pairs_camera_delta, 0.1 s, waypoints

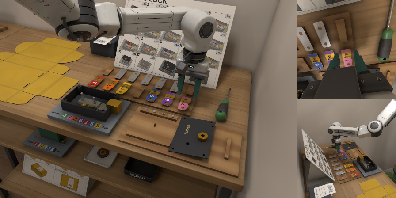R 131 -24 824, -4 80 59, 94 24 -26, 43. Base. Camera 1368, 4 -80 -60

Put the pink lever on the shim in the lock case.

position x=-1 y=+4 z=+4 rotation rx=+0.3 ry=+0.3 rz=-0.1 | base forward=+1 left=+0 turn_left=+0.0
